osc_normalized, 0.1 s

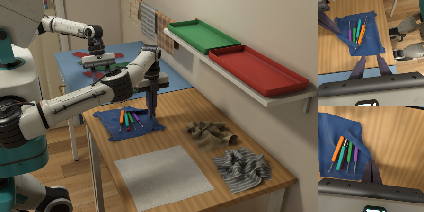R 554 11 807, 1 0 -100, 100 0 1, 2. L 407 163 850, 0 -44 -90, -100 0 0, 40. Base. Camera 96 -1138 1554, 34 80 -50, 92 -39 0

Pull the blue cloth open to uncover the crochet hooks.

[0.006, 0.002, -0.008, 0.000, 0.000, 0.000, 1.00, 0.000, 0.000, 0.000, 0.000, 0.000, 0.000, 0.38, 0.000, 0.000, 0.000]
